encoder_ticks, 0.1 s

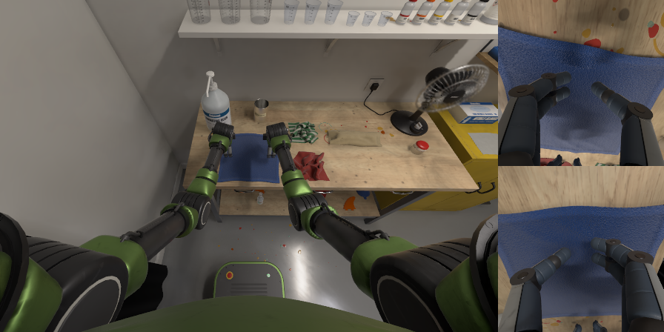R joints -11 28 65 -9 -54 -166, 696 -112 961, -1 0 -100, -100 0 1, 27, tips 0 -23 146, 12 21 146, -12 22 146. L joints -12 29 63 -11 -53 -162, 700 108 961, 0 0 -100, 100 4 0, 27, tips 0 23 145, 12 -22 146, -12 -22 146. Torso joints 779. Base. Head 0 58. Camera 105 0 1770, 53 0 -85, 0 -100 0
1919,2368,2784,1945,1434,160,27,0,-23,146,12,21,146,-12,22,146,1911,2378,2766,1918,1440,201,27,0,23,145,12,-22,146,-12,-22,146,779,0,0,2048,2049,2708

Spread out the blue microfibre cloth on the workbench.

1920,2386,2713,1939,1489,170,27,0,-23,145,12,22,146,-12,22,146,1913,2395,2698,1909,1494,214,28,0,23,145,12,-22,146,-12,-22,146,779,0,0,2048,2048,2708
